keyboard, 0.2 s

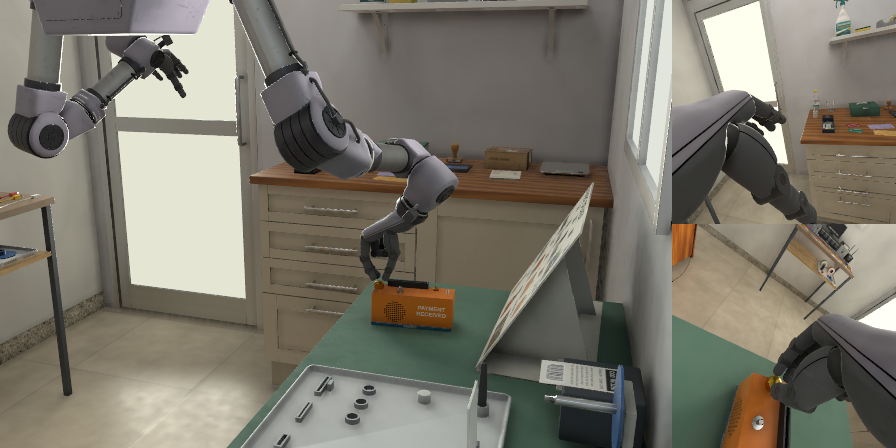R 86 449 1290, 1 100 1, -87 1 50, 8, tips 15 35 124, 21 59 125, 5 59 125, -11 40 66, -27 38 59. L -402 98 1798, 45 77 45, 18 41 -89, 96, tips 15 13 123, 26 -106 124, 5 -107 125, -16 -106 122, -40 -102 103. Base. Camera 550, 0 26 97, 100 1 0

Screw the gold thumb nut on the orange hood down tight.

R> d1 f1 q17 x1
